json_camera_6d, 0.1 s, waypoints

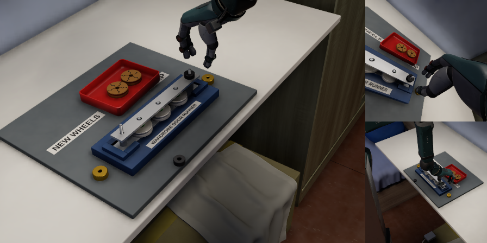R 32 -133 984, 1 74 67, -67 -49 55, 35, tips 15 22 124, 24 72 125, 7 72 125. Base. Camera 639, -3 -76 -65
{"arm": {"position": [0.032, -0.133, 0.984], "rotation": [-0.741, 0.456, -0.493, -0.671, -0.491, 0.555], "gripper": 0.035, "thumb": [0.015, 0.022, 0.124], "index": [0.024, 0.072, 0.125], "middle": [0.007, 0.072, 0.125]}, "base": [0.000, 0.000, 0.000]}

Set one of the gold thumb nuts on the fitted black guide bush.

{"arm": {"position": [0.055, -0.114, 1.038], "rotation": [-0.782, 0.424, -0.457, -0.623, -0.519, 0.586], "gripper": 0.035, "thumb": [0.015, 0.022, 0.124], "index": [0.024, 0.072, 0.125], "middle": [0.007, 0.073, 0.125]}, "base": [0.001, 0.000, 0.000]}
